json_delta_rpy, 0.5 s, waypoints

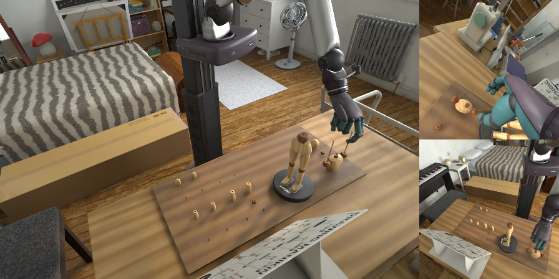R 636 -65 186, -3 -6 -100, 93 -37 -1, 53, tips 15 13 125, 23 80 126, 6 80 125, -10 40 66, -21 40 60. Base. Camera 764 -793 721, -55 53 -64, 74 67 -8

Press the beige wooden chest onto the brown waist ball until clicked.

{"arm": {"position": {"x": 6.4, "y": 15.9, "z": -27.0}, "rotation": {"roll": -2.5, "pitch": 0.8, "yaw": 0.8}, "grip": 0.57, "thumb": {"thumb_x": 0.0, "thumb_y": -0.8, "thumb_z": 0.0}, "index": {"index_x": 0.0, "index_y": 1.5, "index_z": -0.5}, "middle": {"middle_x": 0.0, "middle_y": 1.3, "middle_z": 0.0}, "ring": {"ring_x": 0.2, "ring_y": 0.0, "ring_z": 0.4}, "little": {"little_x": 0.0, "little_y": -1.0, "little_z": -0.1}}, "base": {"forward": 0.0, "left": 0.1, "turn_left": 0.0}}
